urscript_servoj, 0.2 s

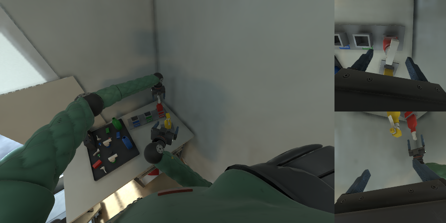R joints -7 13 -44 140 -63 -96 54, 491 -132 348, 77 -52 -36, 56 83 0, 110. L joints 72 2 -91 58 75 -79 -125, 888 -171 212, 0 0 -100, -5 -100 0, 84. Torso joints 945. Base. Camera 138 -25 901, 63 -19 -75, -29 -96 0
servoj([-0.1167, 0.2250, -0.7631, 2.4402, -1.1049, -1.6736, 0.9459]) # right
rq_move(0) # right
servoj([1.2630, 0.0307, -1.5921, 1.0072, 1.3168, -1.3820, -2.1895]) # left
rq_move(60) # left
set_torso([0.945])
set_base([0.000, 0.000, 0.0000])

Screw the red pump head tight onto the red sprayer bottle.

servoj([1.2450, 0.0300, -1.5585, 1.0066, 1.2825, -1.3989, -1.7588]) # left
rq_move(1) # left
set_base([0.000, 0.000, -0.0003])
